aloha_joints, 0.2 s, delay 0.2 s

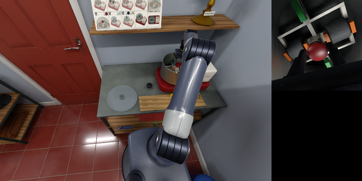R joints 25 59 42 0 80 165, 620 -260 210, -1 0 -100, -18 -98 0, 49. Torso joints 539. Base. Camera 13 145 773, 57 -6 -82, -11 -99 0
[0.435, 1.024, 0.741, -0.001, 1.388, 2.888, 0.44, 0.539, 0.000, 0.000, 0.000]

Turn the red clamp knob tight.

[0.434, 1.027, 0.735, -0.001, 1.393, 2.588, 0.44, 0.539, 0.000, 0.000, 0.000]
